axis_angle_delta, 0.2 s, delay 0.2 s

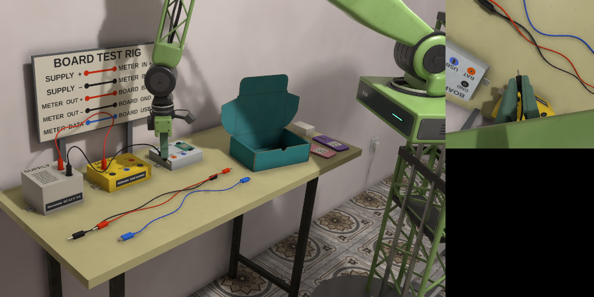R 787 -47 884, -6 3 -100, 6 100 2, 10. Base. Camera 879 1272 1502, -18 -90 -40, -98 16 8

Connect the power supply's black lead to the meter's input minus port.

position: 4.7 2.8 0.3; rotation: -0.10 -0.83 -0.55 17.8; gripper: 0.0
base: 0.0 0.0 0.0
